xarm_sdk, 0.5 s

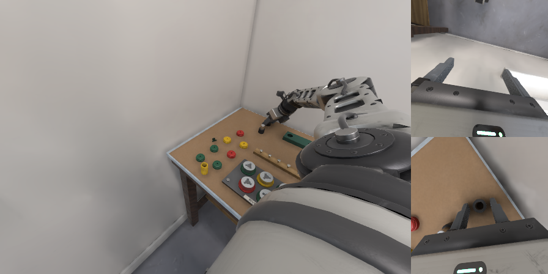R 326 -776 800, 45 -19 -87, -39 -92 0, 47. L 450 187 1143, 0 0 -100, 0 100 0, 110. Base. Head -46 40. Camera 99 -61 1265, 53 -55 -64, -72 -70 0
right.set_servo_cartesian([325.7, -776.3, 800.4, 179.7, -29.5, -22.6])
right.set_gripper_position(363)
left.set_servo_cartesian([449.6, 186.9, 1143.5, -180.0, 0.0, -179.9])
left.set_gripper_position(850)
base.move(0.0, 0.0, 0.0)
head.move(-45.8, 40.1)

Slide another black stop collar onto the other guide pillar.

right.set_servo_cartesian([326.1, -776.0, 806.6, 179.7, -29.6, -22.7])
right.set_gripper_position(0)
left.set_servo_cartesian([449.5, 186.7, 1143.6, -180.0, 0.0, -179.9])
base.move(-0.2, 0.0, 0.0)
